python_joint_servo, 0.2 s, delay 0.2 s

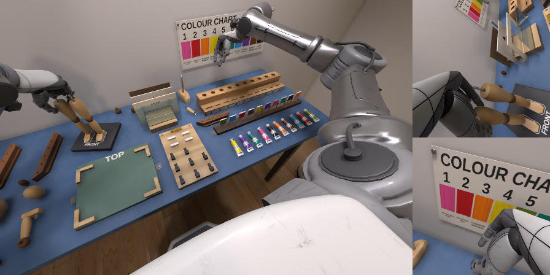R joints 55 73 -43 89 84 -56 37, 746 -414 159, 2 38 -92, 100 -5 0, 14, tips 15 29 134, 16 72 136, 7 47 80, -11 43 72. L joints 49 42 -23 117 51 -92 -3, 679 205 180, 30 23 -92, -62 78 0, 20, tips 14 -25 134, 16 -74 136, 7 -48 68, -12 -47 60. Torso joints 576. Base. Head -27 52. Camera 122 -36 507, 54 -28 -79, -45 -89 0
right.servo_j([0.967, 1.273, -0.755, 1.562, 1.470, -0.976, 0.651])
right.gripper.move(0.014)
right.move_thumb(0.015, 0.029, 0.134)
right.move_index(0.016, 0.072, 0.136)
right.move_middle(0.007, 0.047, 0.080)
right.move_ring(-0.011, 0.043, 0.072)
left.servo_j([0.864, 0.740, -0.406, 2.046, 0.885, -1.603, -0.054])
left.gripper.move(0.020)
left.move_thumb(0.014, -0.025, 0.134)
left.move_index(0.016, -0.074, 0.136)
left.move_middle(0.007, -0.048, 0.068)
left.move_ring(-0.012, -0.047, 0.060)
torso.move(0.576)
base.move(0.000, 0.000, 0.000)
head.move(-0.471, 0.908)

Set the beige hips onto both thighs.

right.servo_j([1.016, 1.158, -0.785, 1.602, 1.475, -0.970, 0.672])
right.gripper.move(0.015)
right.move_thumb(0.015, 0.028, 0.134)
right.move_ring(-0.011, 0.044, 0.072)
left.servo_j([0.929, 0.757, -0.337, 2.072, 0.990, -1.701, 0.040])
left.gripper.move(0.026)
left.move_thumb(0.013, -0.021, 0.134)
left.move_index(0.016, -0.080, 0.136)
left.move_middle(0.007, -0.046, 0.076)
left.move_ring(-0.011, -0.044, 0.067)
